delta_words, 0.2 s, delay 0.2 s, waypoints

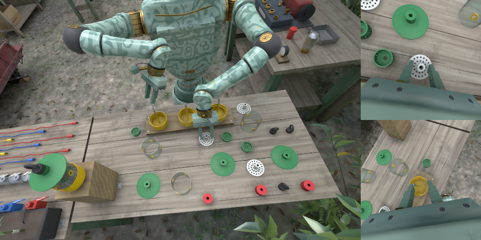R -206 561 451, -39 85 -36, -67 0 74, 34. L 35 723 328, 4 88 -47, -100 0 -8, 38. Base. Camera 1581, -11 86 50, 99 12 0

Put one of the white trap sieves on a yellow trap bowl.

R left 5 down 70 away 30 tipaway 2 tipright 1 L up 1 tipaway 0 close 24 B500500500
